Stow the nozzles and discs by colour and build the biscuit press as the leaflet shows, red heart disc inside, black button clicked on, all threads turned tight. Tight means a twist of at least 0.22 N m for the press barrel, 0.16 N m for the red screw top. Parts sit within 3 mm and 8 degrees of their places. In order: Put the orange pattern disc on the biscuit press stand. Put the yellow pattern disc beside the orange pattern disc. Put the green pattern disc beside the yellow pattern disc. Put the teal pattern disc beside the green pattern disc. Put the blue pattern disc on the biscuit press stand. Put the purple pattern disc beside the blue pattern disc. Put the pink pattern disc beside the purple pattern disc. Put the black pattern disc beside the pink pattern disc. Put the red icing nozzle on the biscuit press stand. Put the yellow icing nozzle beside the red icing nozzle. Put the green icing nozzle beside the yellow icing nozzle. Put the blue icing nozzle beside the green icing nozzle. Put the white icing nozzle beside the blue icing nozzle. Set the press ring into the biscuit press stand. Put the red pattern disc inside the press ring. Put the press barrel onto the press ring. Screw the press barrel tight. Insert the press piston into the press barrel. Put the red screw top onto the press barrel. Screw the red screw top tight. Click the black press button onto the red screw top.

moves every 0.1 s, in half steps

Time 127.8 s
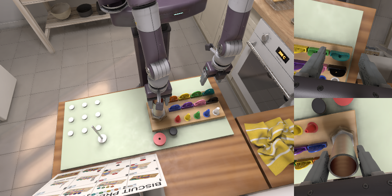C558 R501664342500600501402500480057e487546374 L562667373498599513598500518069e560545391

R499498502
R499498502500500500500
hold
R499498502500508500500
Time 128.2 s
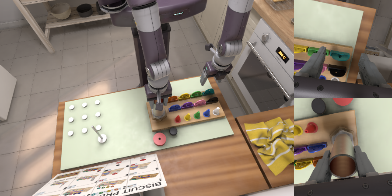C558 R501664342500600501402500481046e487546374 L562667373498599513598500518069e560545391

R499500502500546500494
R499500502500586500500
R499500502500604500500
R499500502500608500500
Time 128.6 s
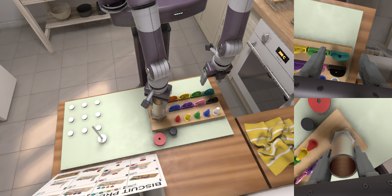C558 R501664342500600501410500543046e486547374 L563667373498599513598500518069e560545391

R499500502500610500500
R497500503500608500500
R497500503500608500500
R497500503501608498500
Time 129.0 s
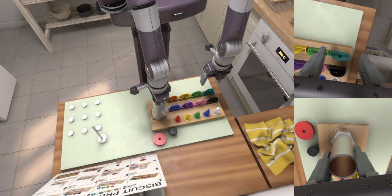C558 R501664342501600500461500592046e486546374 L563667373498599513598500518069e560545391

R497500503501608498500
R497500503501608498500
R499500504500608500500
R500500503503608500500
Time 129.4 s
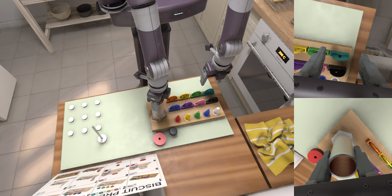C558 R501664342501600499541501591046e486546374 L562667373498599513598500518069e560545391

R499500502501608498500
R497500503501610498500
R499500504501610498500
R500500503501608498500
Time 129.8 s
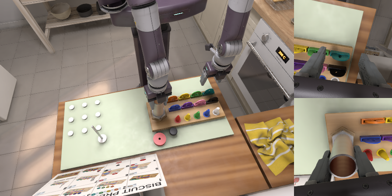C558 R501664342500600499598500522046e486546374 L562667373498599513598500518069e560545391

R500500503500608500500
R500500503501608498500
R497500503501608498500
R497500503501608498500
